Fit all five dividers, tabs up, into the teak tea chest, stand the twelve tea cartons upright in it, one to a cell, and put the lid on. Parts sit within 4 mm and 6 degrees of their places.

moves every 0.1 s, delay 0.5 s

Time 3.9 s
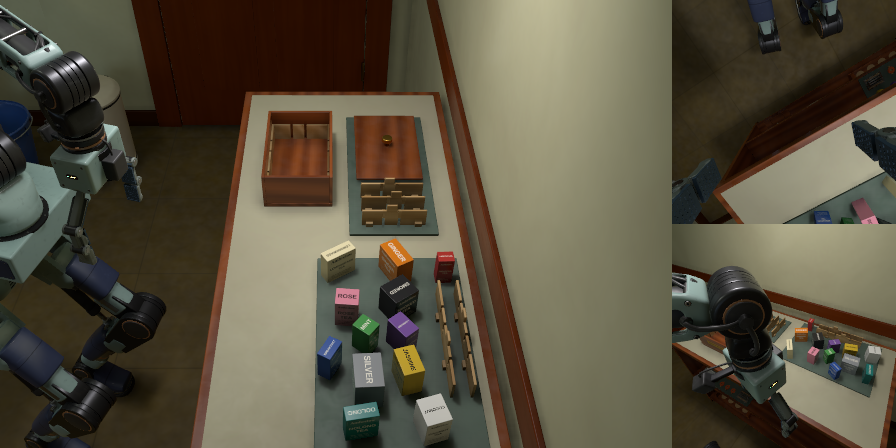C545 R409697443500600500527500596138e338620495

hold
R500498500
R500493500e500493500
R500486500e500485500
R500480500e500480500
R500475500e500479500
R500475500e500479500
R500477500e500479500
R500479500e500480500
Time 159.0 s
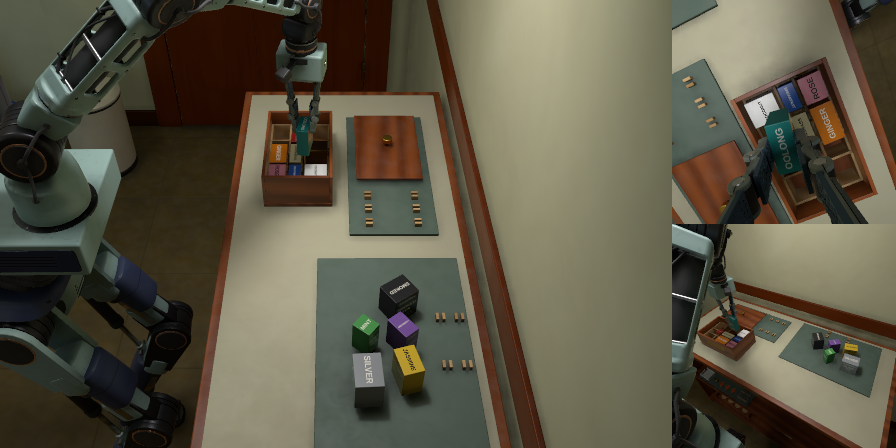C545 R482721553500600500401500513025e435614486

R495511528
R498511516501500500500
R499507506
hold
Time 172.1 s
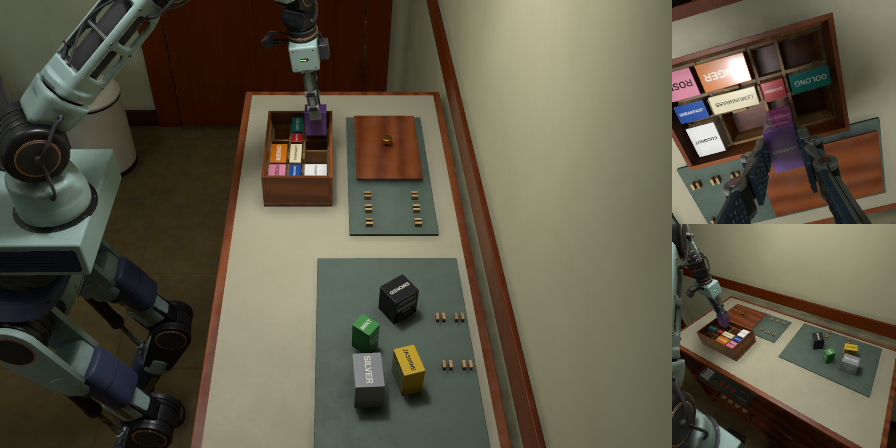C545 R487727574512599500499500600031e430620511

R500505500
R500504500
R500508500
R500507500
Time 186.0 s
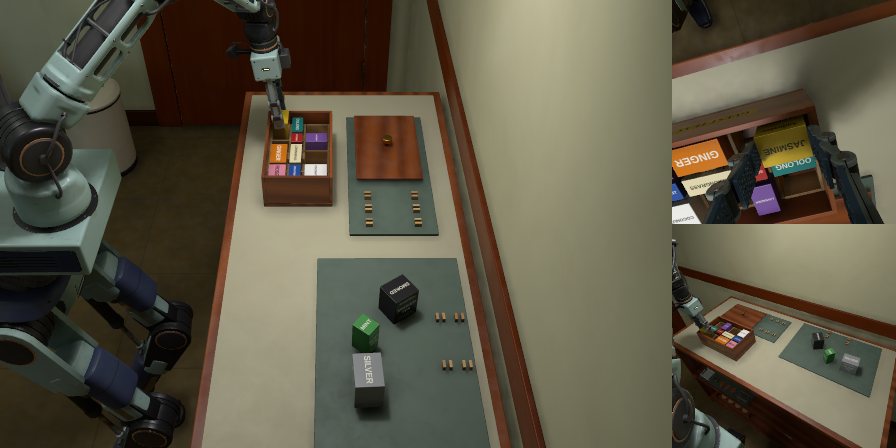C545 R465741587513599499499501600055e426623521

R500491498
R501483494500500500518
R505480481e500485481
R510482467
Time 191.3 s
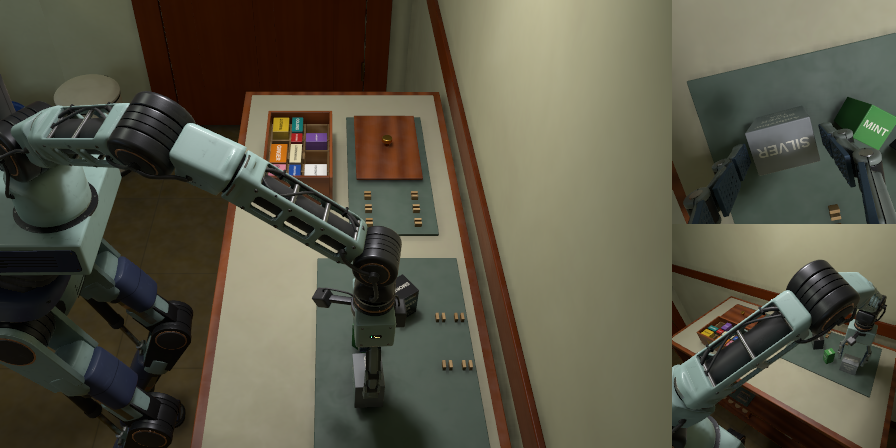C545 R515749411499600499495501600081e438638428

hold
hold
hold
hold
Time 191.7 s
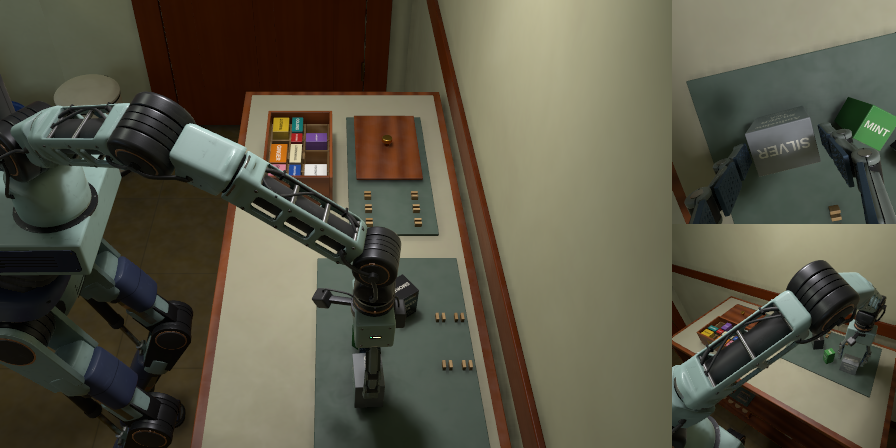C545 R515749411500600499495501600076e438638428

hold
R500491500
R500481501
R500468504
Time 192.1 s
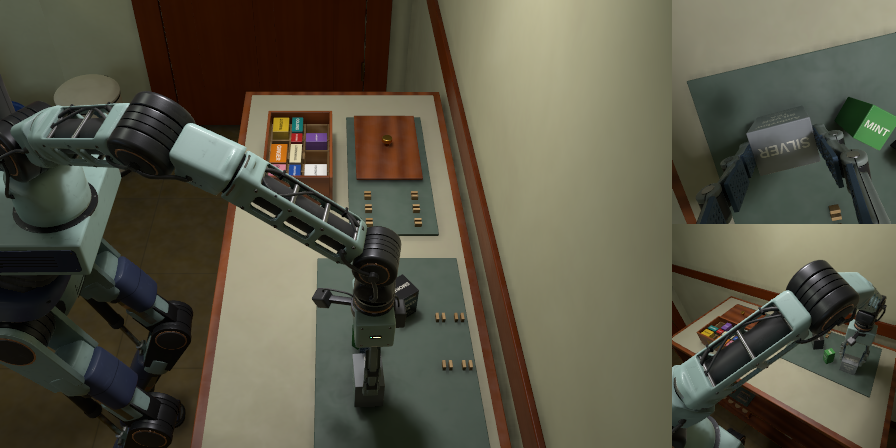C545 R515749411500600499495501600066e438638428

R498460509
R496457519
R495461530
R494469540
R492477547500501500500
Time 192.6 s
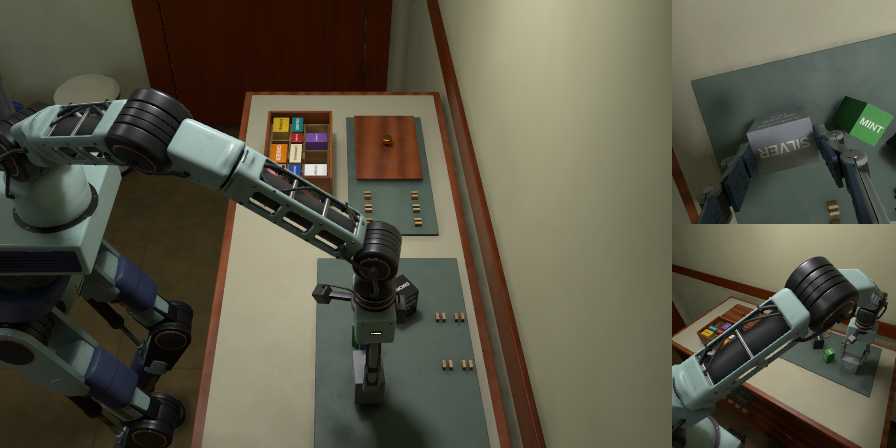C545 R515745411500600499495501600066e437636428

R492486551e492480519
R492492551
R491496551
R491498553
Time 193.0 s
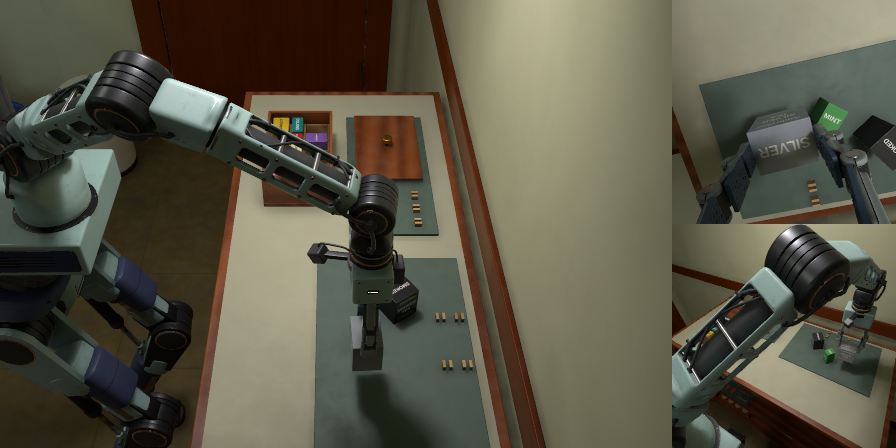C545 R513728419500600499495501600066e432624434

R491500553501501501500
R491500552
R491500552
R491499552
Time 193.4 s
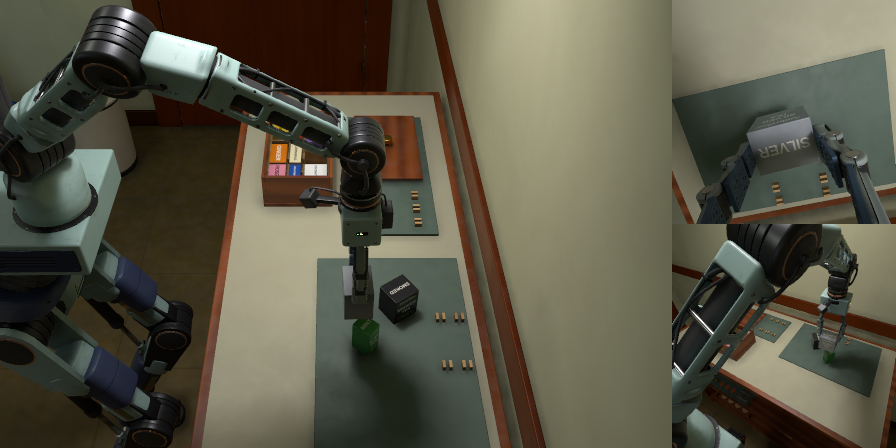C545 R509720441501600499496501600066e429615443

R492500552500501500500e501496519
R492500553e502498519
R491499553e503498520
R491499553501500500500
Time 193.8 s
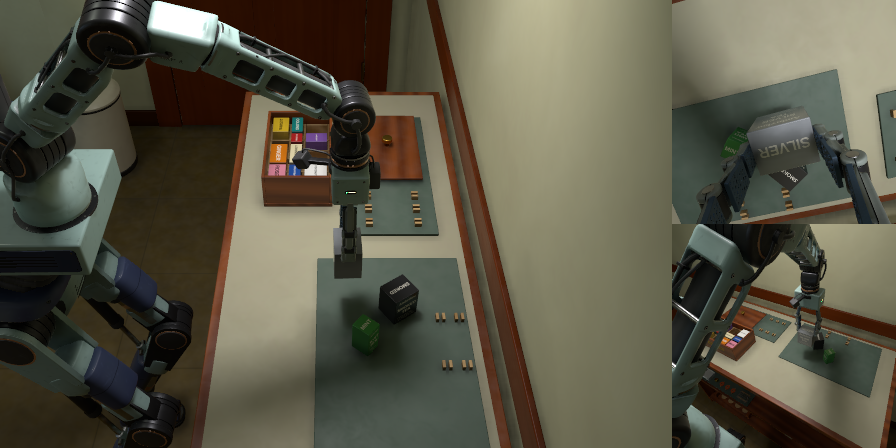C545 R505720464500600499497501600066e428610453

R492500552
R491500552
R491500552
R491500553501501500500
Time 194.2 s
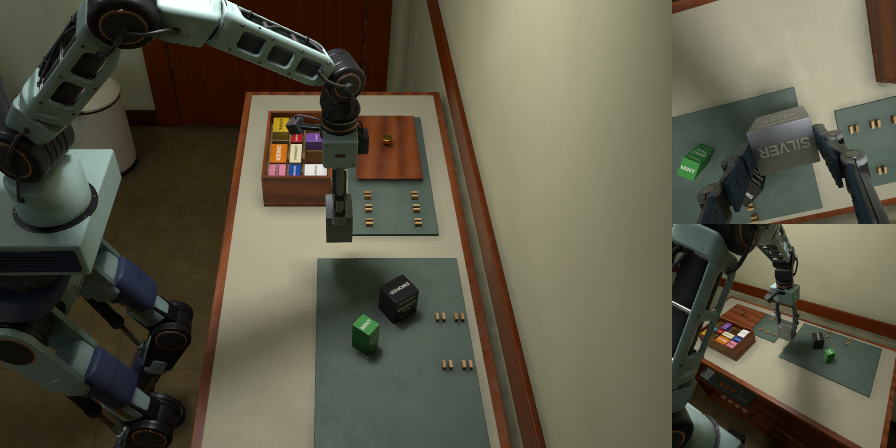C545 R501720487500600499498501600066e428608462

R492500552
R492500552
R491502551e507511525
R491504550e507513525
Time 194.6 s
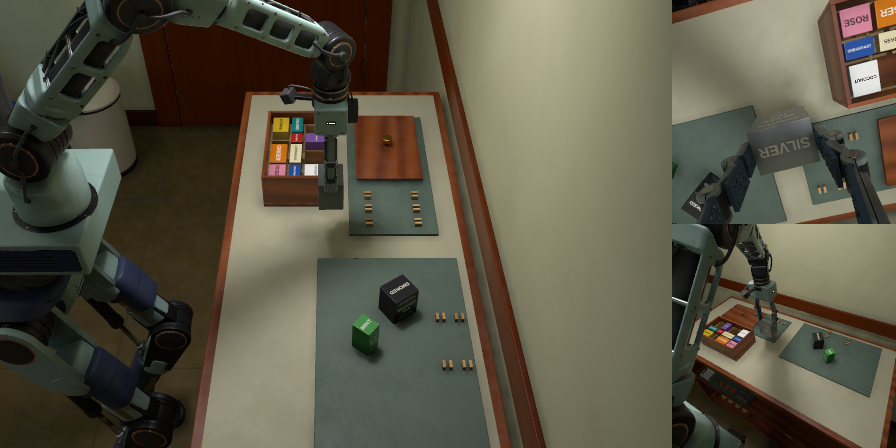C545 R497720511500600499498501600066e430608472

R492507548e507514526
R493509542e507513525
R495511529e505511518
R497511516e504508510
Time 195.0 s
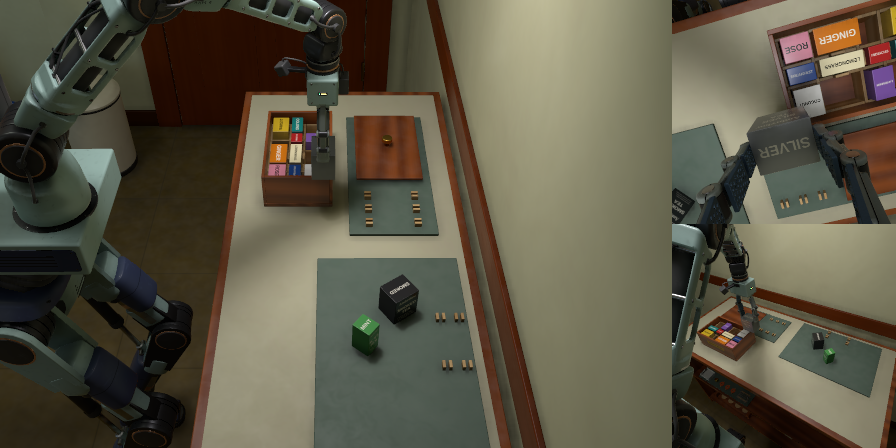C545 R493720534500600500499500600066e432611484

R499507506e502504504
Re501501501
hold
R500499500500501500500
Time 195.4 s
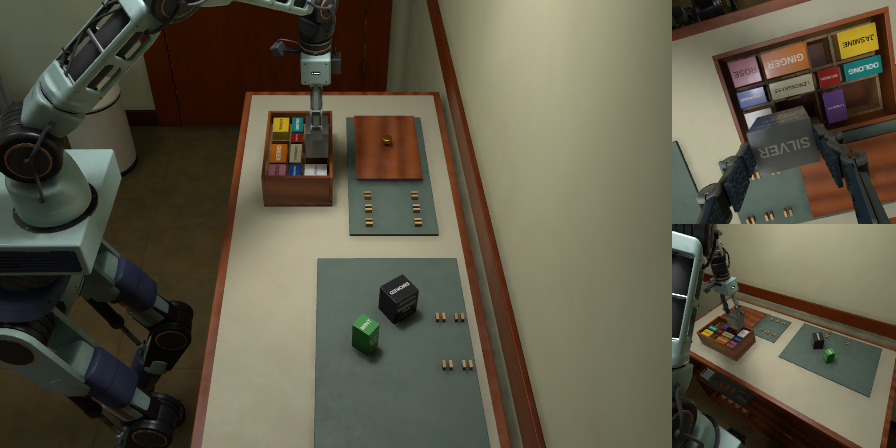C545 R489723555500600500499500600066e435617495

hold
hold
R500505500
R500510500
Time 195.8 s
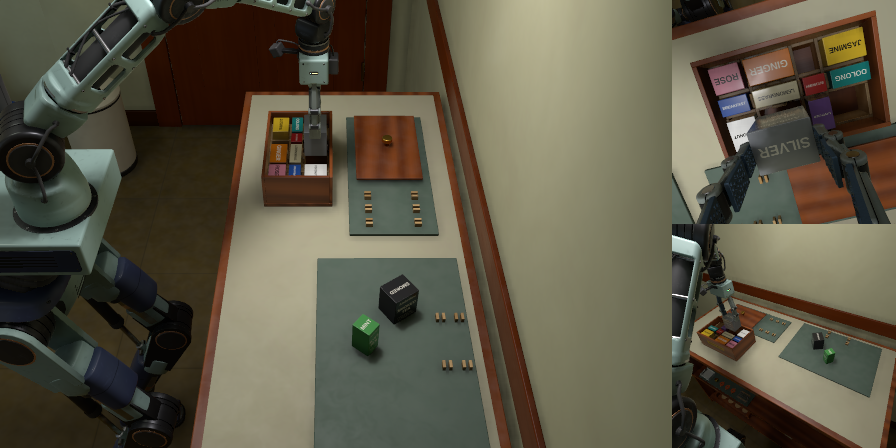C545 R488726559500600500499500600066e436619498

R500513500
R499512500
R500510500
R500508500
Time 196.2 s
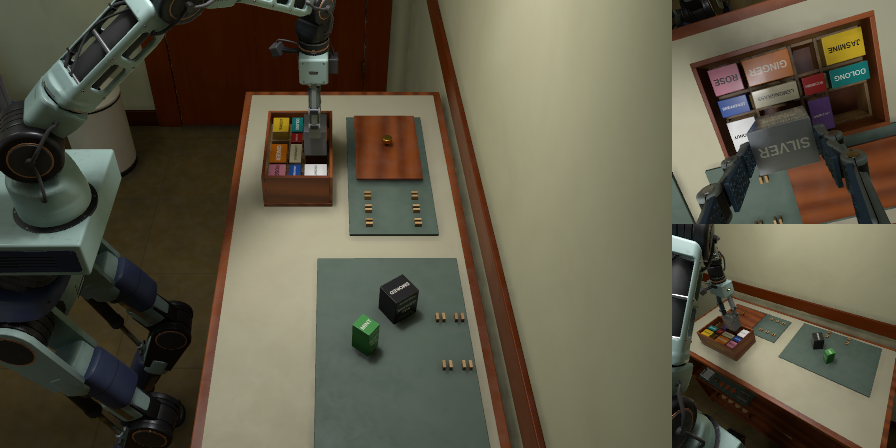C545 R488726559500600500500500600066e436619498

R500509500
R500510500
R500511500
R500510500
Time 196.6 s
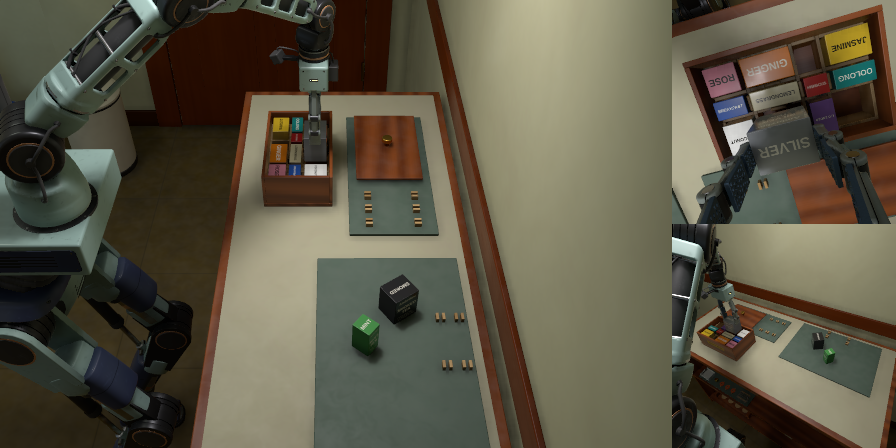C545 R488731559500600500500500600066e437621499

R500506500
hold
hold
R500505500
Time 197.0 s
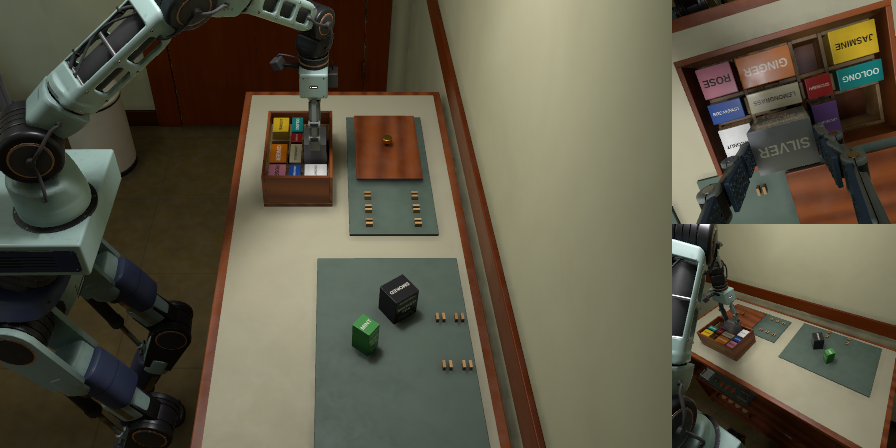C545 R488735559500600500500500600066e439623500

R500511500
R500513500
R500512500
R500509500
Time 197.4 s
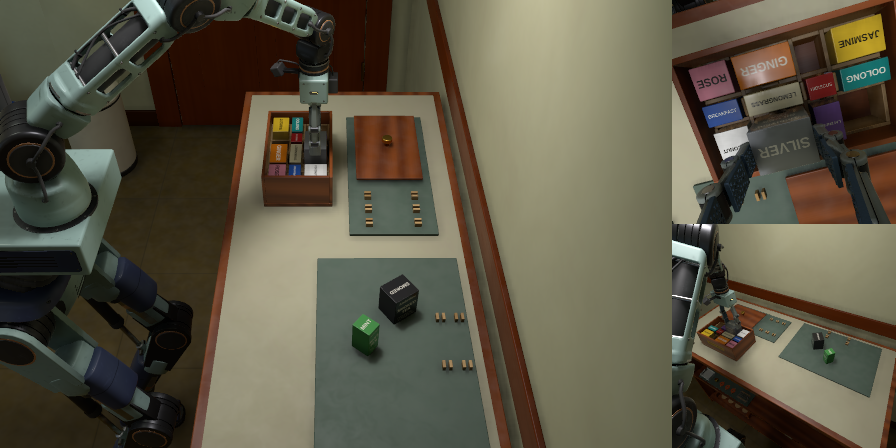C545 R488738559500600500500500600066e439624501

R500506500
hold
R500501499500500500510
R500500499500500500509
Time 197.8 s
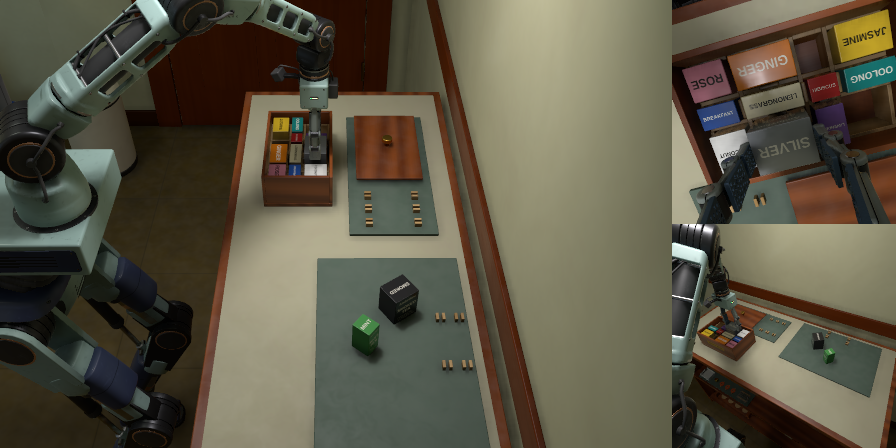C545 R488742559500600500500500600066e440626501

hold
R500500500
hold
hold
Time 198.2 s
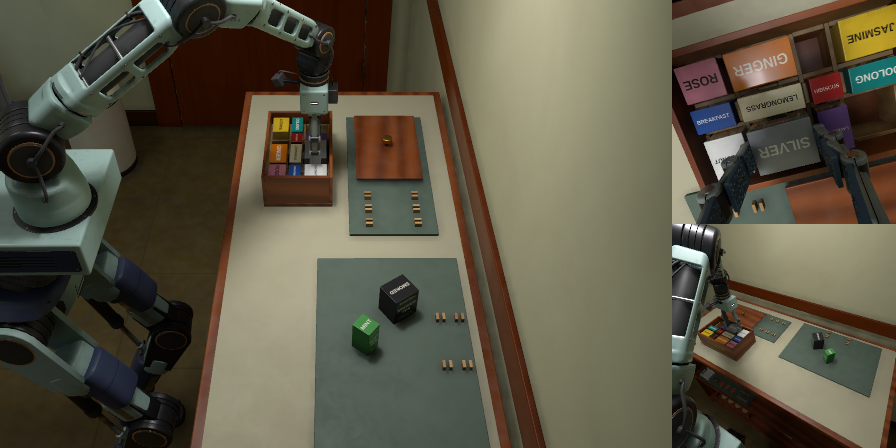C545 R488745559500600500500500600066e441627502

R500491500
R500481498
R502475487e495486486
R506476473500502500470e495483478
R509483460500505500500e494483474
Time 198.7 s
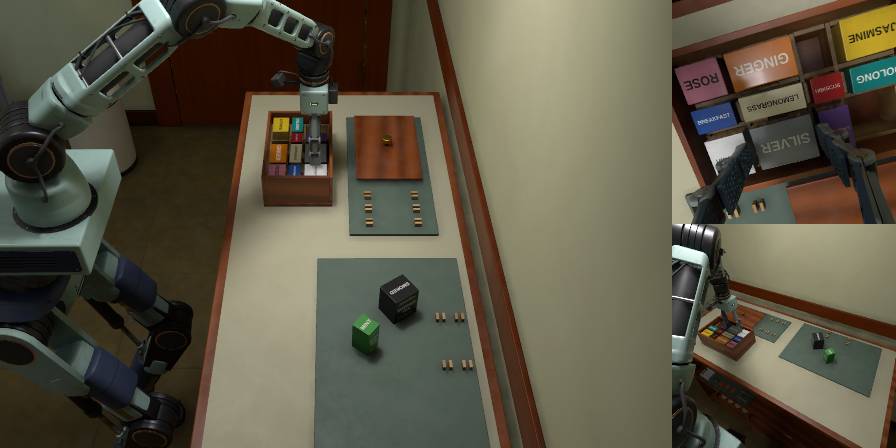C545 R488745559500600500500500600075e441627502

R510490452500506500500e495485472
R510495449500508501500e496488473
R511498447499509501500e496491474
R510501447499509500500e496493475
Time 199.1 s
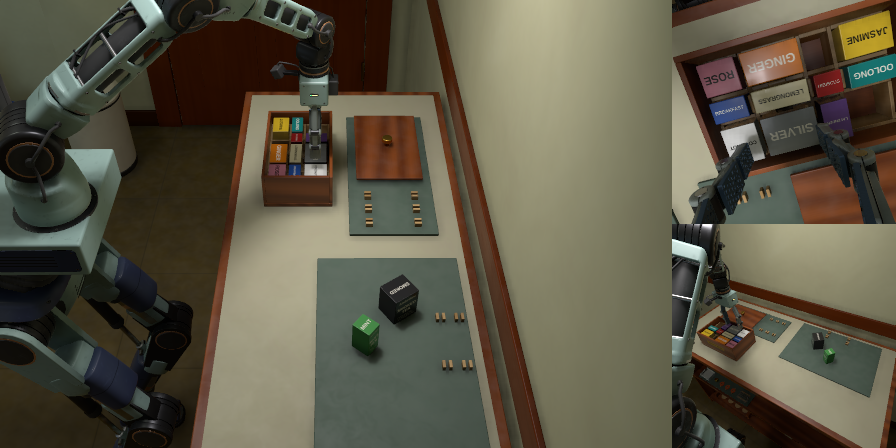C545 R489737555500600500500500600075e439623499

R510501447500510500500
R511501446500510500500
R511502447499509500500
R510503448499509500500
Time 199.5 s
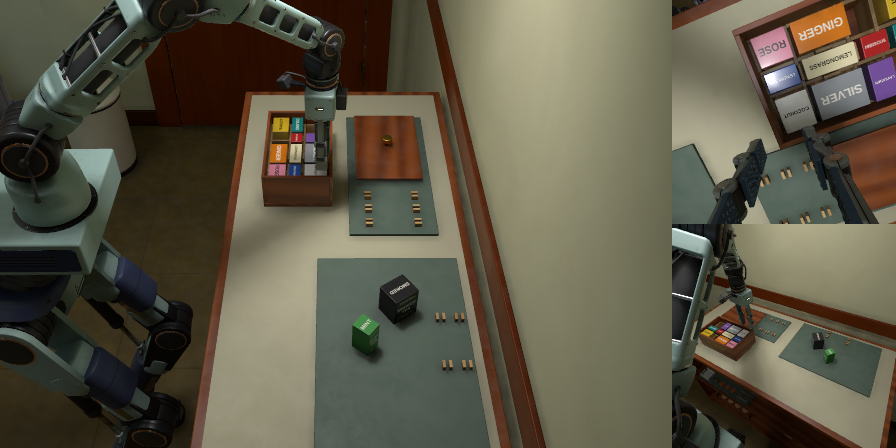C545 R494733534500600500511500599045e437616487

R510502448500510500500
R511502446500510500500
R511502447499510500500
R511502448499509500500e501505477
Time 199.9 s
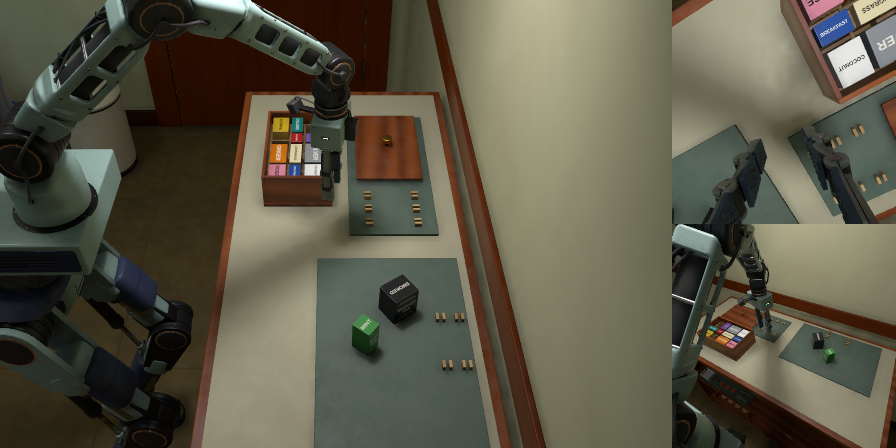C545 R498733511501600500525500597045e435613476

R511502448500509500500
R510502448500509500500
R510503449499509500500
R511504448499509500500
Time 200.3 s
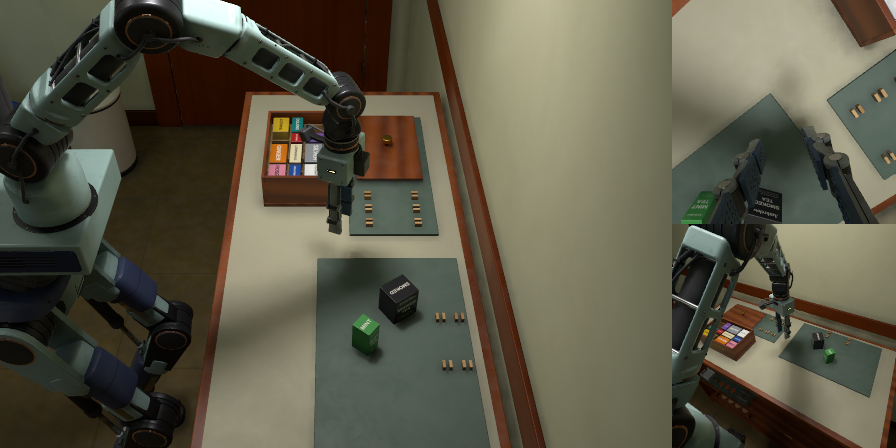C545 R503734487500600500539500592045e435613466

R511506448500509499500
R509509452500506499500
R508510458499504500500
R506512471
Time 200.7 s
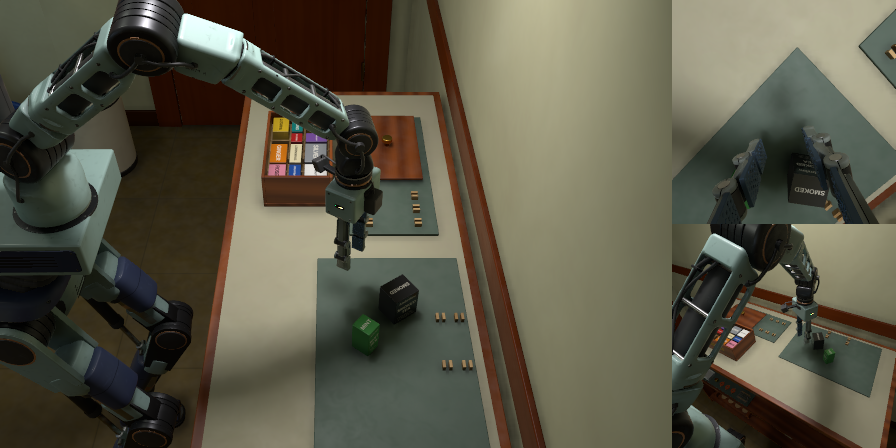C545 R508735464500600500551500586045e435616456

R504513483
R502508492
hold
hold
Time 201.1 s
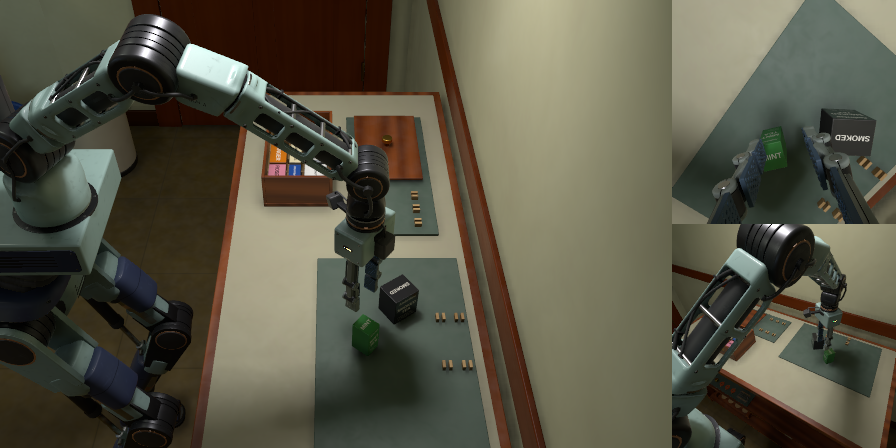C545 R513738442500600500561500579045e437622447

hold
hold
R500508501
R500515501501501500500e504509495
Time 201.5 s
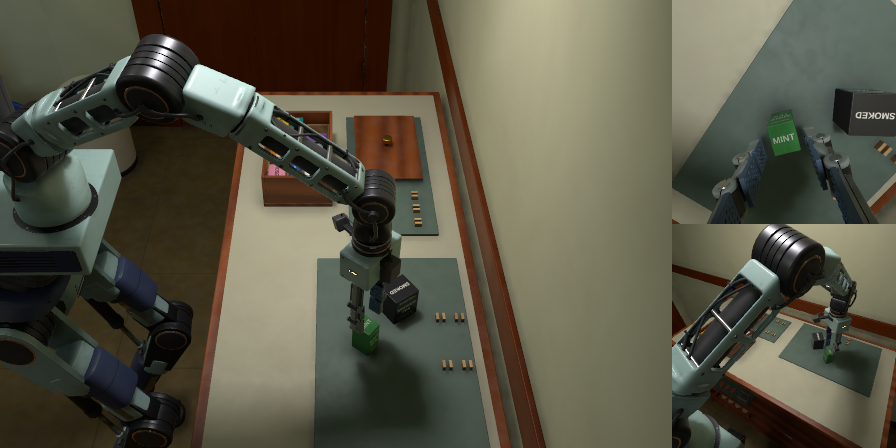C545 R515742435500600499562501579045e440627444

R500515500e504509494
R500510499500500500500e503506497
R500505501
hold
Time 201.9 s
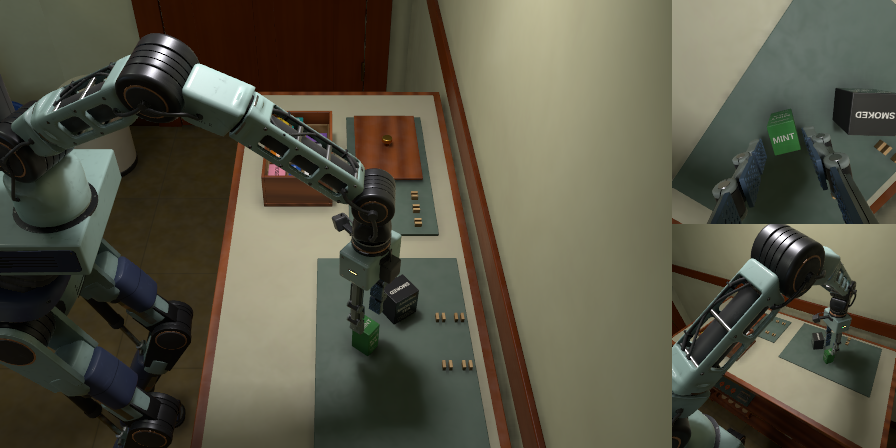C545 R515742435500600499562501579045e440626444

R500500500
R500500499500500500474
hold
hold
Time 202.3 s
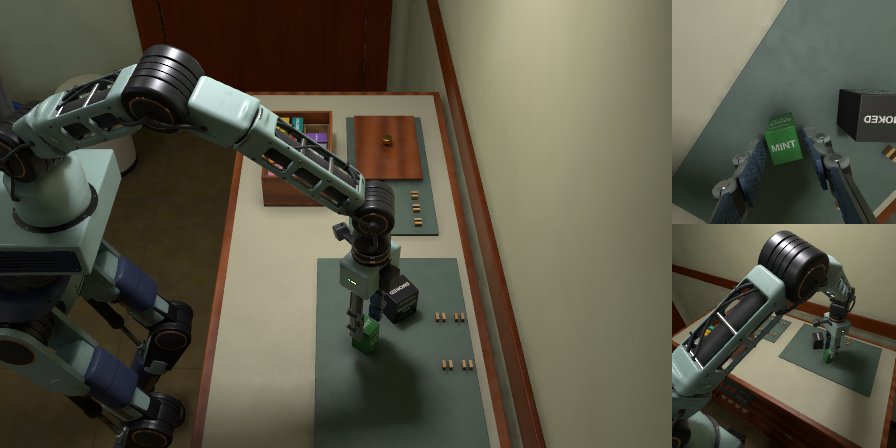C545 R514748435500600500562500578045e441630442

hold
hold
hold
hold
hold
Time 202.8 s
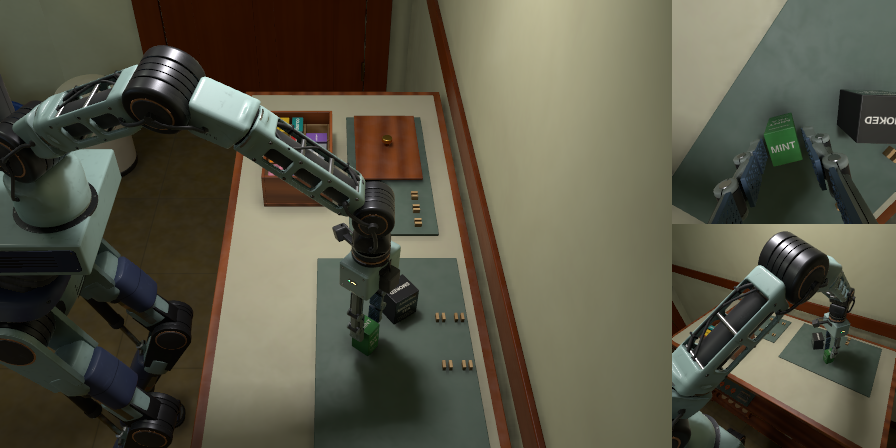C545 R515748435500600500562500578039e441630442

R500491500
R500480501
R498469504
R497461508500499500500
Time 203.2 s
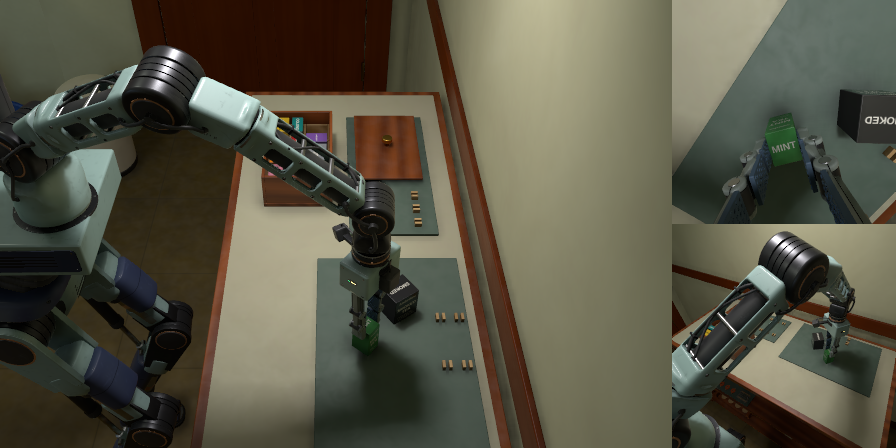C545 R515748435500600500562500578031e441630442

R494459518500497500500
R490462528500495501500
R487470537500494501500
R486477543500493501500
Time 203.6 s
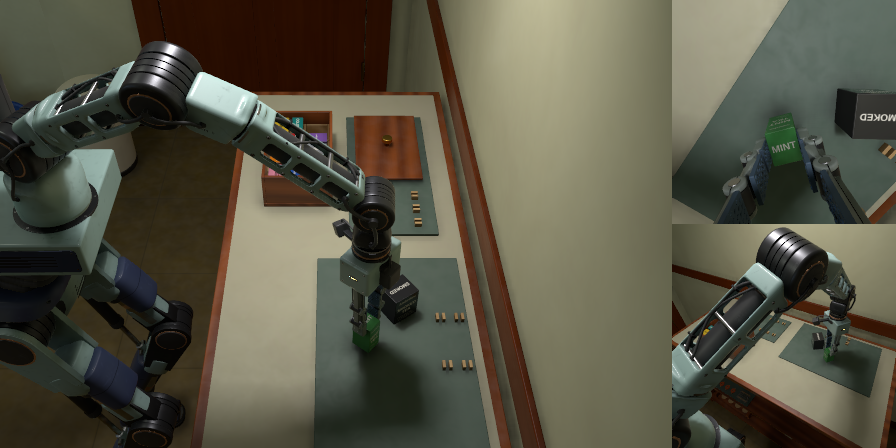C545 R515744436500600499562500578031e440628443

R485486547500493501500
R484492548500493501500
R483497549501492500500e491488514
R483499550501492500500e492491513
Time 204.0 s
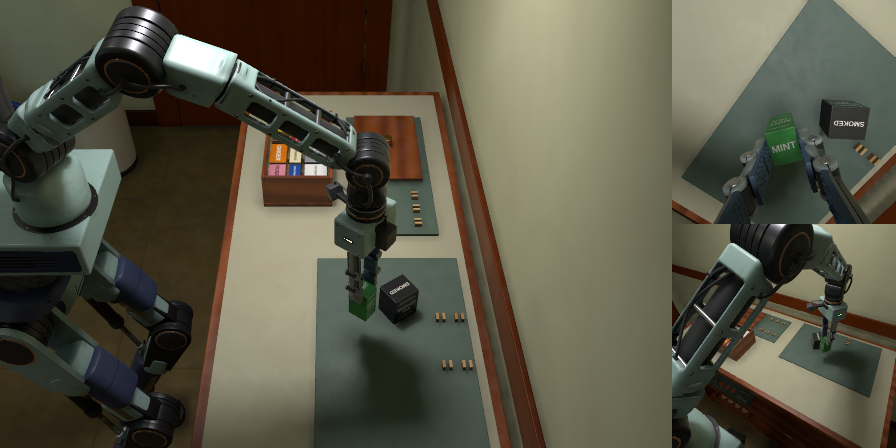C545 R512727443501600499559500581031e433617448

R483500549500493501500
R484499549500493501500
R484499549501492500500
R483500549501492500500
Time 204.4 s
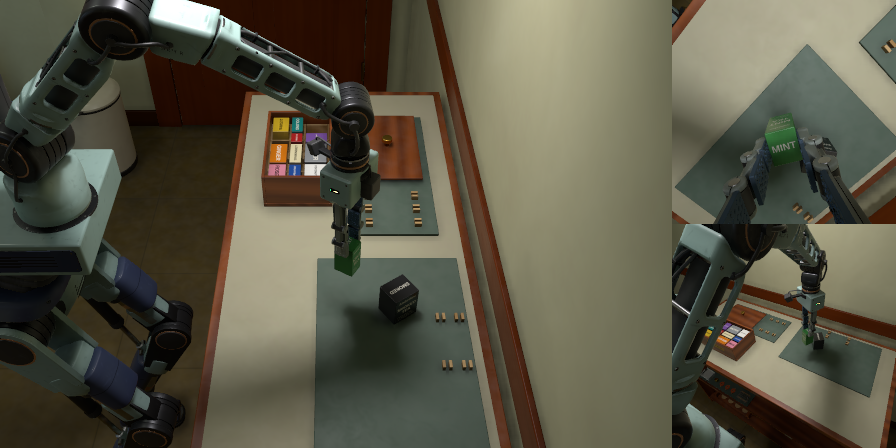C545 R505720463500600499550501587031e427609457

R483500549500493500500
R484500550500493500500
R484500549501492500500
R483500550501492500500
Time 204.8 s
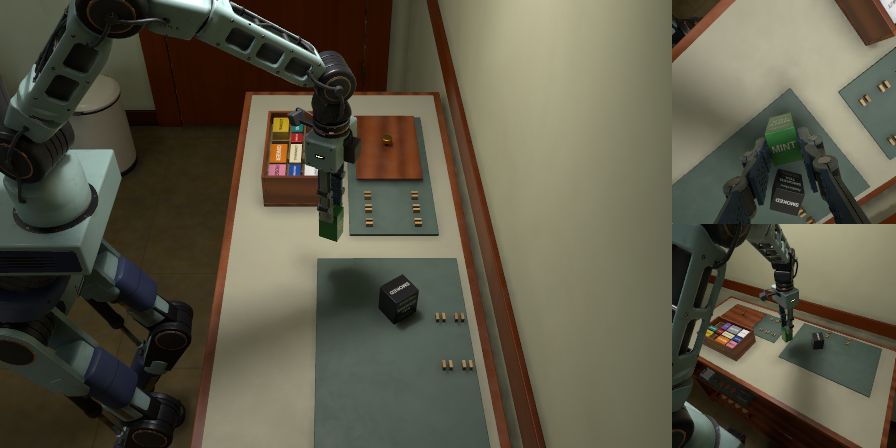C545 R497720485500600499540501592031e425605464

R483500549501493500500e503502516
R483500549501493500500e505504516
R484500548500492500500
R484500549500492500500
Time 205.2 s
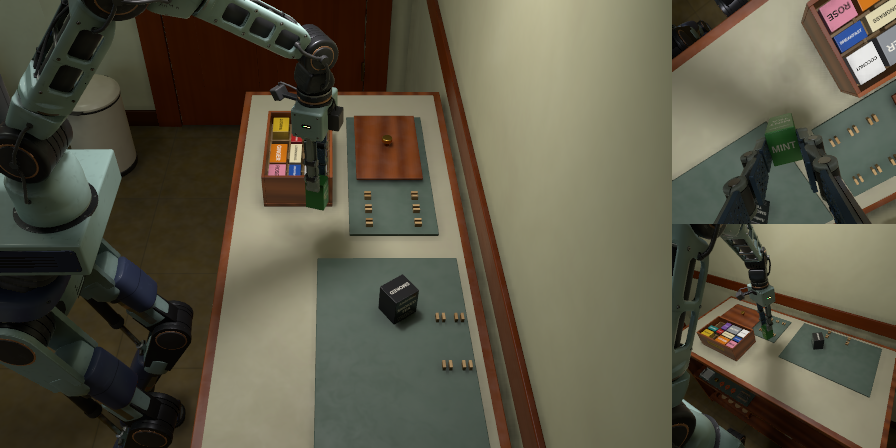C545 R490720507501600499529501596031e423603472

R484501550501493500500
R483501549501493500500
R483502549501493500500
R484503549501494500500
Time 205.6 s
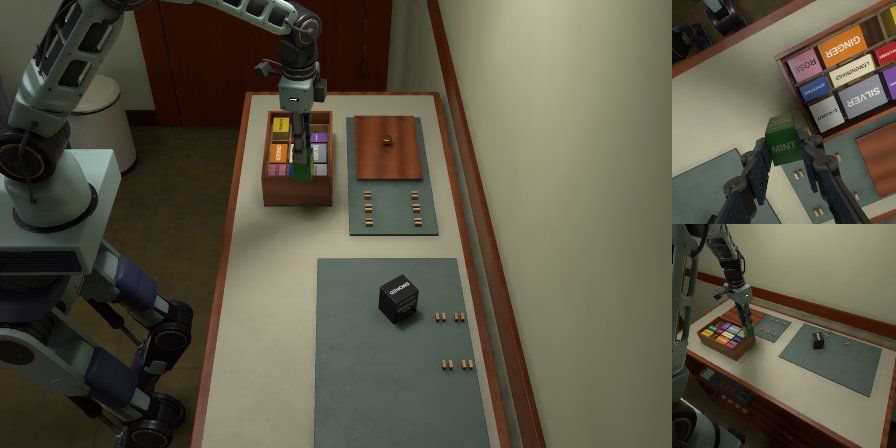C545 R482720529501600500517500598031e424604480

R485507544500496500500
R487509539
R491511527e506512516
R495511515
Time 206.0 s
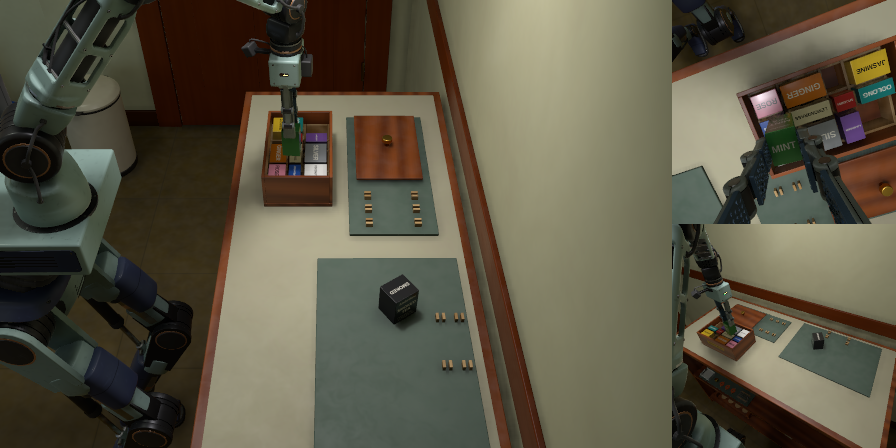C545 R474720550501600500506500600031e426607491

R498507506
hold
hold
hold
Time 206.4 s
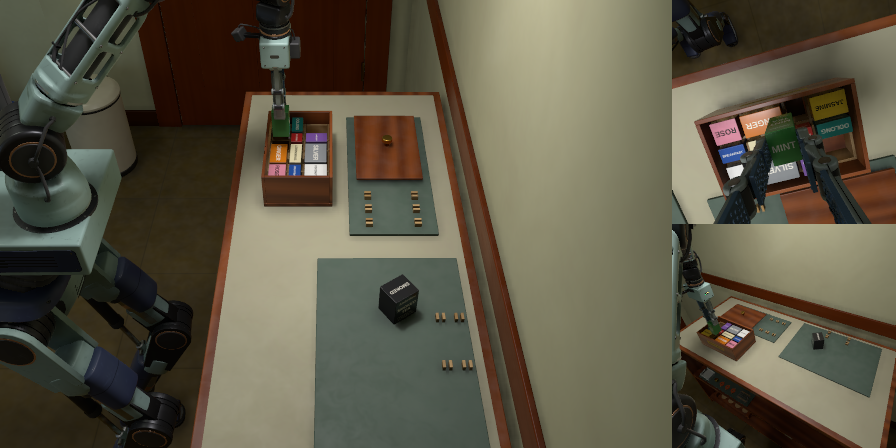C545 R467723570500600499500501600031e427613503

R500509500
R500518500
R500522499500500499500
R500519499
